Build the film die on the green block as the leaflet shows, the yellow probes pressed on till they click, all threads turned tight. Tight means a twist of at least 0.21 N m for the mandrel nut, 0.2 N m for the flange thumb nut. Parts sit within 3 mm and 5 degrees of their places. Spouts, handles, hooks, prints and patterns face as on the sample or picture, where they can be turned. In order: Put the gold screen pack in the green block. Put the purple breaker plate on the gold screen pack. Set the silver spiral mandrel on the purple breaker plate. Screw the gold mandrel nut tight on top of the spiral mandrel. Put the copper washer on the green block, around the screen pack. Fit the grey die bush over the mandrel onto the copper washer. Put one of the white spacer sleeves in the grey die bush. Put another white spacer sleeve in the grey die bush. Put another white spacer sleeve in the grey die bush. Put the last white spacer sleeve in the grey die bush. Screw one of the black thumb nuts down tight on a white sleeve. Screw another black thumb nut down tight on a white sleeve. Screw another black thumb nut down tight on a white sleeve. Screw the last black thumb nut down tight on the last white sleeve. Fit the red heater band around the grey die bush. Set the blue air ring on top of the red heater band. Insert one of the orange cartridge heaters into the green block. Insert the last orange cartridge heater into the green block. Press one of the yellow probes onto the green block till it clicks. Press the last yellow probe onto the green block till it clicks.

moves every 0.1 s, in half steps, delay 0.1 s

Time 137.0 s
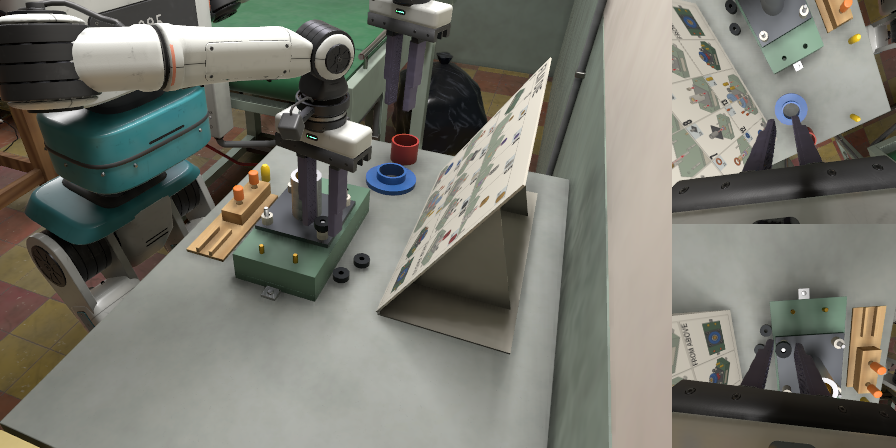C538 R496625409500600499408500540036e431549372 L529601465500600500426500567028e512540538

R501500498500392500500
R500500500500394500500
R500500500500394500500
R500500500500392500500
R500500500500392500500e501508498
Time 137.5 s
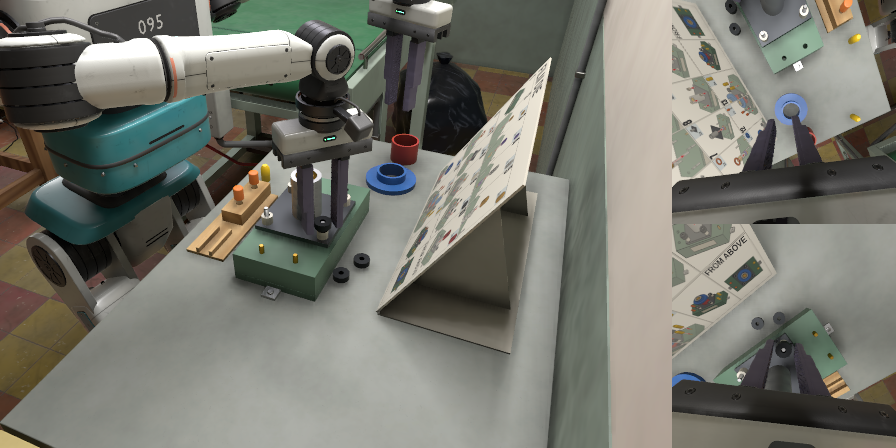C538 R496625409500600500417500444036e431553371 L529601465500600500426500567028e512540538

R500500500500392500500
R500500500500400500500
R500500500500438500500
R500500500500478500500
hold
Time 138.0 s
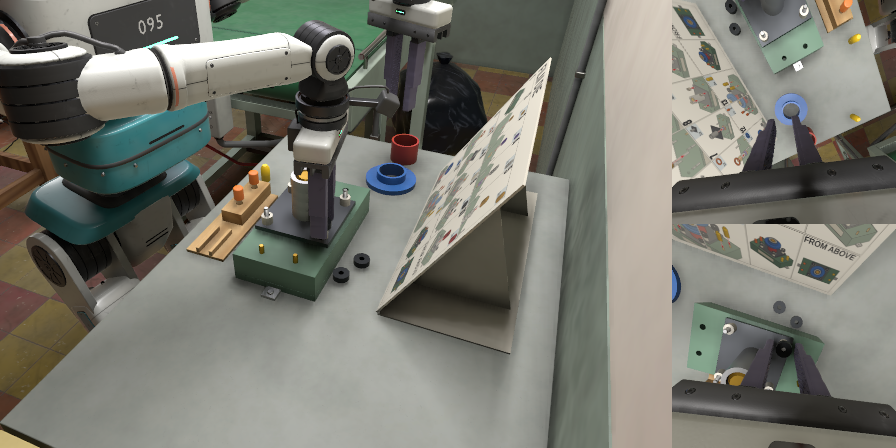C538 R496625409500600500481500402036e431555371 L529601465500600500426500567028e512540538

hold
R500500500500500500465
hold
hold
hold
R500500500500508500500
